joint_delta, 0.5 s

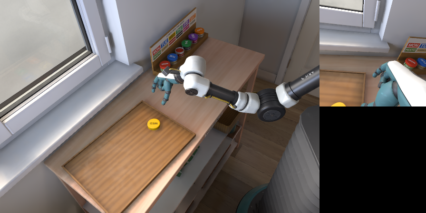R joints 36 3 86 -17 -78 65, 640 -298 88, 39 23 -89, 52 -86 0, 46, tips 15 5 125, 15 89 125, 6 44 74, -10 40 66, -21 39 59. Torso joints 336. Base. Camera 555 458 848, 8 -67 -74, -100 -3 -8

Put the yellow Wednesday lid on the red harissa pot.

R491422442489590426501t500500500i500500500m500500500r500500500l500500499 B500500500
